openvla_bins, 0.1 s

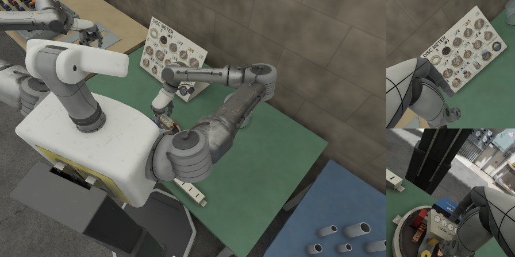R -131 -47 1089, -1 55 83, -71 59 -40, 23, tips 14 24 134, 16 78 135, 7 48 68, -11 47 60. L -457 -384 1107, -1 54 84, -80 50 -33, 12, tips 15 -31 134, 16 -71 135, 7 -47 80, -11 -43 71. Base. Camera 1044, 1 -54 -84

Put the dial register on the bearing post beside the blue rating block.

128 128 128 128 128 128 58 128 127 128 128 129 128 128 128 128 128 128 128 128 128 128 128 128 128 29 128 128 128 128 128 128 128 128 128 128 128 128 128 128 128
